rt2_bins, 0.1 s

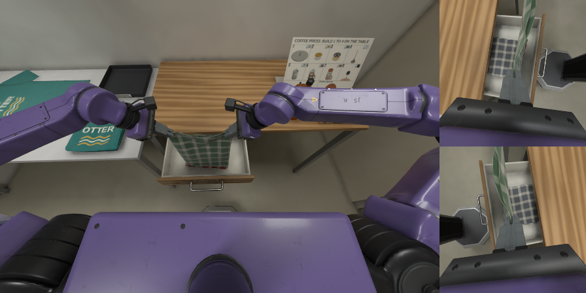R 394 -33 1092, 17 51 -85, 98 3 21, 3. L 391 177 1099, 19 -50 -85, -98 -2 -21, 3. Base. Head 0 62. Camera 114 0 1521, 47 0 -88, 0 -100 0

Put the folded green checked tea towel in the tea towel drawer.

0 131 128 125 128 128 128 255 131 128 125 128 128 128 254 128 128 128 128 128
